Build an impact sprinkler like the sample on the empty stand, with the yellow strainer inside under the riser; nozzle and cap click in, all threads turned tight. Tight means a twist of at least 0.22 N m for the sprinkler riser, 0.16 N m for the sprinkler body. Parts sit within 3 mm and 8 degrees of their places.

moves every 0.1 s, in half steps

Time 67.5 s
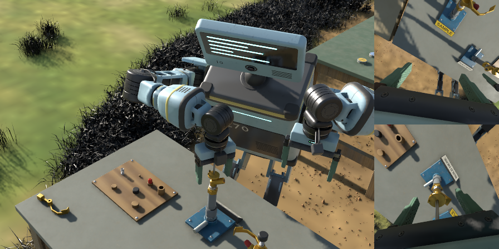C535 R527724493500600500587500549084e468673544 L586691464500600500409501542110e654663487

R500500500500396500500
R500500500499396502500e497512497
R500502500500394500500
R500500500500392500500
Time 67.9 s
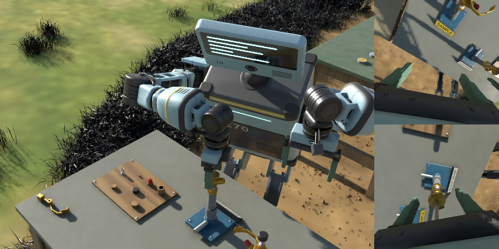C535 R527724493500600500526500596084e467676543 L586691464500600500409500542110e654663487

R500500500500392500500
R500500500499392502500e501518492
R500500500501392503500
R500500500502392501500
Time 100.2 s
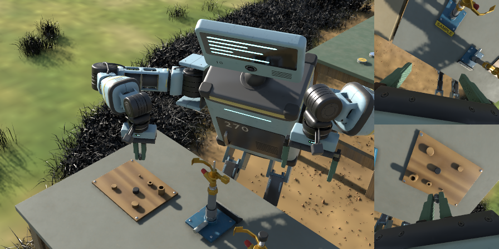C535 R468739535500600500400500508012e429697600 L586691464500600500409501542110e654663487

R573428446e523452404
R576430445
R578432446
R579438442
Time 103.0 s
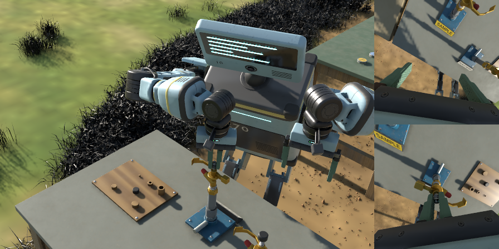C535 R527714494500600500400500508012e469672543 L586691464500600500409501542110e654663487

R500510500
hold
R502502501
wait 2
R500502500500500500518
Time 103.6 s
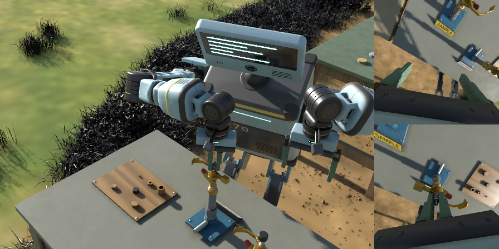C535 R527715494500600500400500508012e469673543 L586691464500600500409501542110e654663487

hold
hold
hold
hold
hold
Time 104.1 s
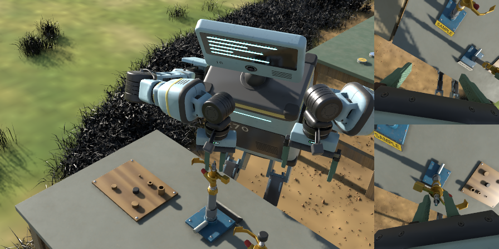C535 R527715494500600500400500508030e469673543 L586691464500600500409500542110e654663487

R500466500
R497436503e511466511
R478432513e494466523
R452450527500500500504e471480532
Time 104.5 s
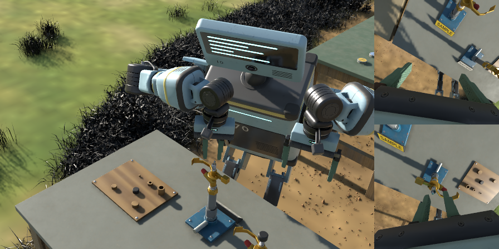C535 R524703495500600500400500508030e469668545 L586691464500600500409500542110e654663487

R424484538e440502546
R409516545e422520556
R408542547e421532558
R415558545500500500504e424542561
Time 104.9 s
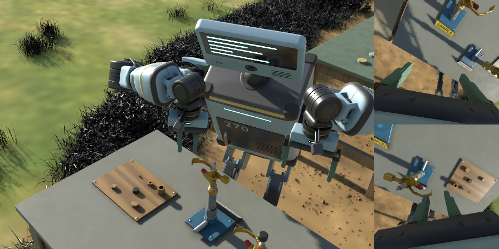C535 R505708505500600500400500508038e454671557 L586691464500600500409500542110e654663487

R418570542e430548562
R421574541502500501500e439548561
R423576540e447546563
R423576540500500500505
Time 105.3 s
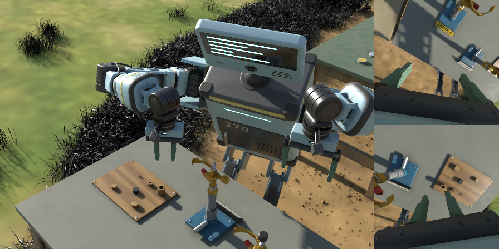C535 R487724514500600500400500508043e440682571 L586691464500600500409500542110e654663487

R423574540500500500500
R424574538
R427578537
R431578536502500501503
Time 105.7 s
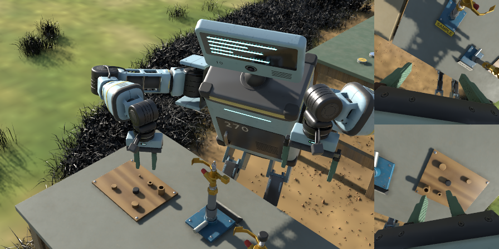C535 R471741522500600500400500508046e431693587 L586691464500600500409500542110e654663487

R444574530e484532556
R457570523e490524543
R472566513
R482562508
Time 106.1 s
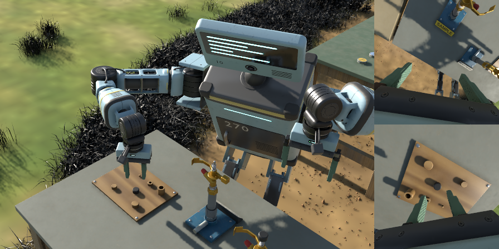C535 R463755526500600500400500508046e429700596 L586691464500600500409500542110e654663487

R490556505
R496546500
R500528500
hold
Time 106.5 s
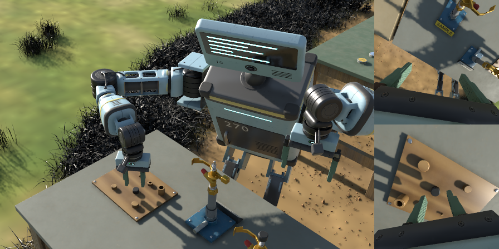C535 R462765527500600501400500508046e428704597 L586691464500600500409501542110e654663487

hold
hold
R501516496
R502530494
R501534496
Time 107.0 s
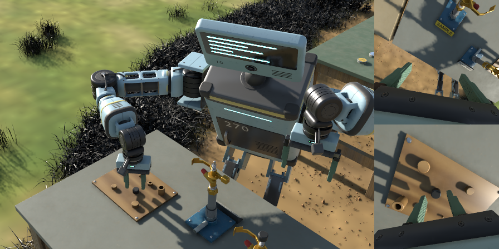C535 R462768527500600501400500508046e429705596 L586691464500600500409500542110e654663487

R501526498
R500516500
hold
hold
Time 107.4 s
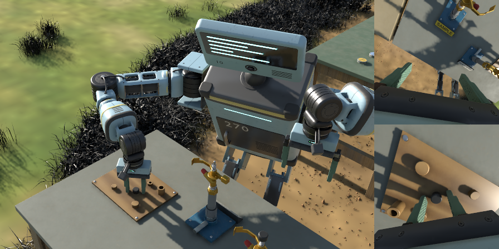C535 R462772526500600500400500508046e429706596 L586691464500600500409501542110e654663487

R500500500500500500460
R500500500500500500460
R500500500500500500463
hold
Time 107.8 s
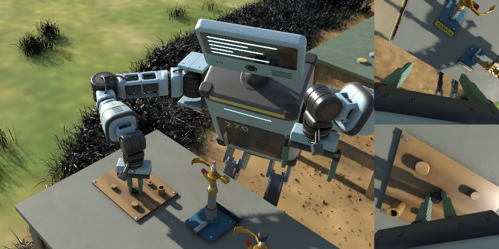C535 R462772526500600500400500508023e429706596 L586691464500600500409501542110e654663487

hold
hold
R502476501
R504450500
R514424492e500468494
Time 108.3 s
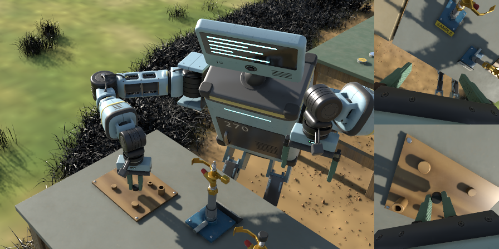C535 R462766526500600500400500508023e429705596 L586691464500600500409501542110e654663487

R526408486500500500500e503460480
R543404477e508456460
R557408472
R566414465
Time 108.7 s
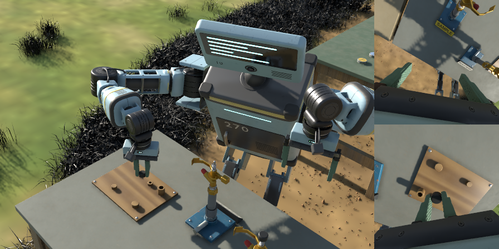C535 R471746522500600500400500508023e431695588 L586691464500600500409501542110e654663487

R569422464
R572424463
R573424463e537452435
R573422463e545446436
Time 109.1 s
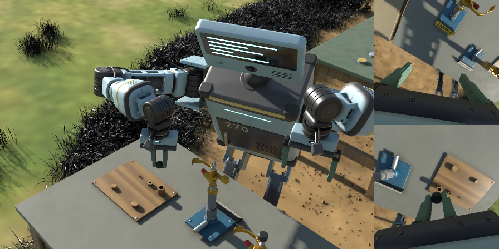C535 R487729514500600500400500508023e438686573 L586691464500600500409501542110e654663487

R574422461e551446438
R574426461
R574428461
R577430460
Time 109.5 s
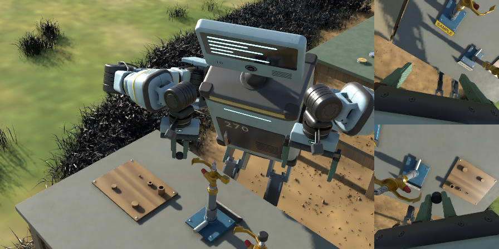C535 R503712505500600501400500508023e450675559 L586691464500600500409501542110e654663487

R582436458
R587452456e579462448
R584468457e577472454
R564490466e558488464
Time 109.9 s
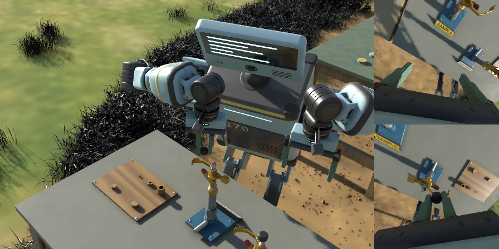C535 R522701496500600501400500508023e467667547 L586691464500600500409501542110e654663487

R540508479e534500476
R519510490e514502490
hold
R500500500
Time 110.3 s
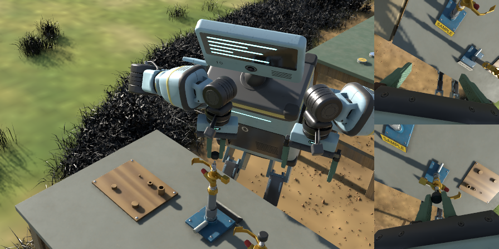C535 R527702493500600500400500508023e472667544 L586691464500600500409501542110e654663487

hold
R500502500
R500510500
R500516500
R499516502500506500500
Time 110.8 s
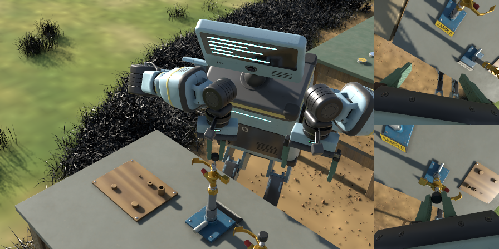C535 R527704493500600500400500508023e472668544 L586691464500600500409500542110e654663487

R499512502500516500500
R500508500500530500500
R501506498500542500500
R500506500498548499500
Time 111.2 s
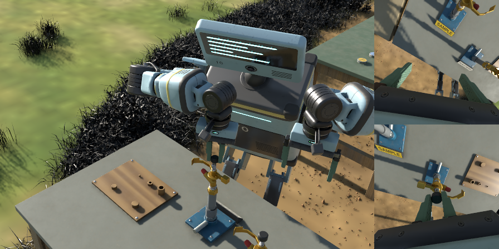C535 R527706493500600500404499529023e471668544 L586691464500600500409501542110e654663487

R500506500498552499500
R500506500501548498500e500488506
R500506500501540498500
R500502500500524500500
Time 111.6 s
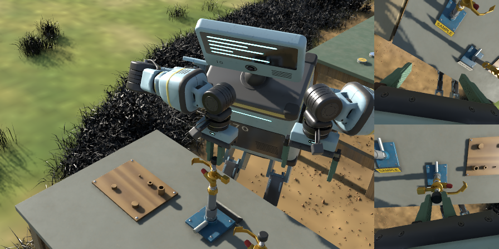C535 R527708493500600500420500560023e471666546 L586691464500600500409500542110e654663487

R500502500
hold
hold
R500510500
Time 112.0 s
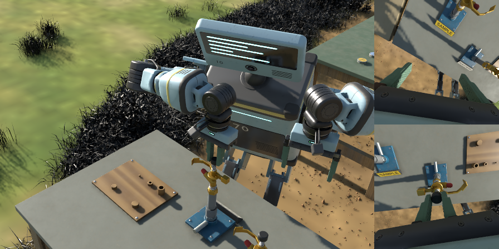C535 R527708493500600500422500563023e471666546 L586691464500600500409501542110e654663487

R500520500
R500526500
R500530500
R500532500
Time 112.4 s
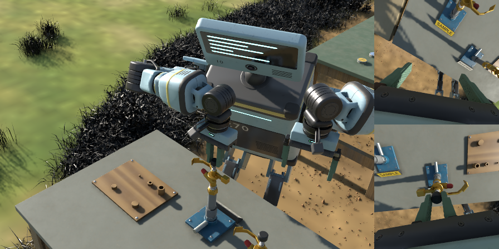C535 R527709493500600499422501563023e470666545 L586691465500600499409501542110e654663487

hold
hold
R500530500
R500526500
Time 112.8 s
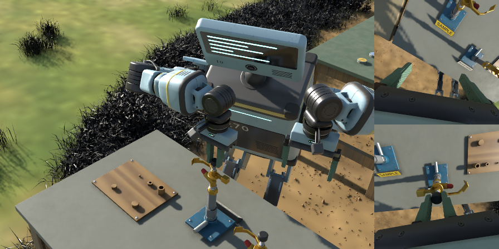C535 R527710493500600499422501563023e470667545 L586691465500600500409501542110e654663487

R500512500
R500498500
R500494500
hold
hold
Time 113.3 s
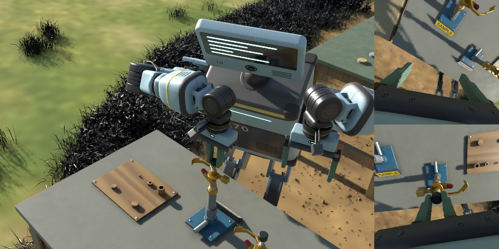C535 R527710493500600500422500563023e471667545 L586691464500600500409500542110e654663487

hold
R500494500500500500522
hold
hold
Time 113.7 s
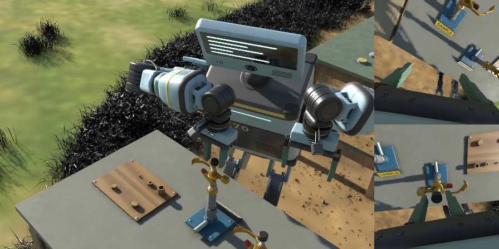C535 R527709493500600500422500563045e470666545 L586691464500600500409501542110e654663487

hold
R500498500
R500482500
R499462502
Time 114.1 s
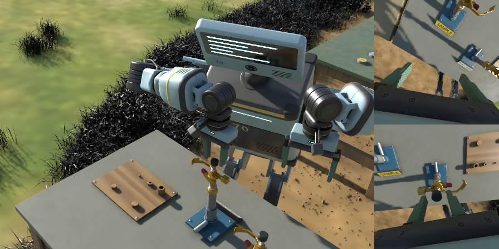C535 R527706493500600500422500563045e471666546 L586691464500600500409501542110e654663487

R498446506
R493440512500500500511e509470516
R479454533e487472529
R468470552500500500515
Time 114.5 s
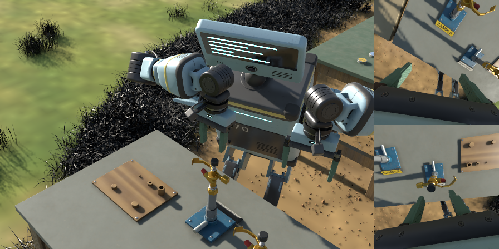C535 R524695498500600500422500563063e471660549 L586691464500600500409500542110e654663487

R459484564
R459492564500500500505
R467494554
R477494538502500501500
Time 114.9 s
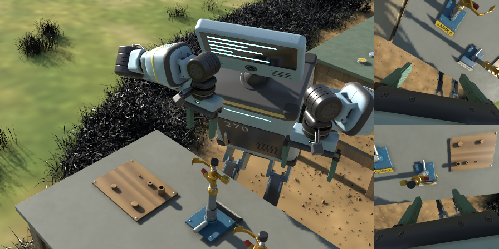C535 R516693511500600499422500563070e460660559 L586691464500600500409500542110e654663487

R488496521
hold
hold
hold
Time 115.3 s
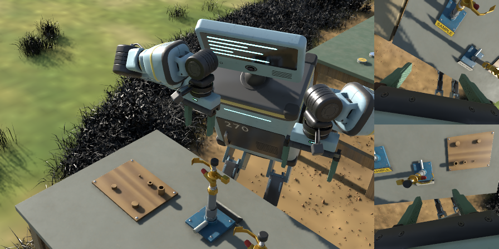C535 R515692513500600500422500563070e459660561 L586691464500600500409500542110e654663487

hold
hold
hold
hold
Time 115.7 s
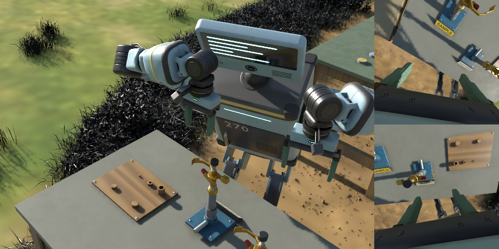C535 R515692513500600500422500563070e459660561 L586691464500600500409500542110e654663487

hold
hold
hold
hold
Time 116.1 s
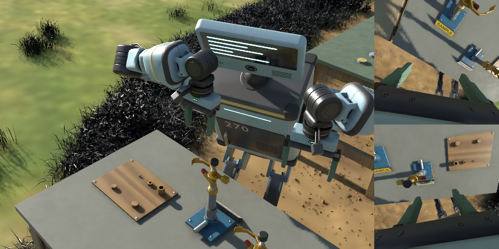C535 R515692512500600500422500563070e459660561 L586691464500600500409501542110e654663487

done
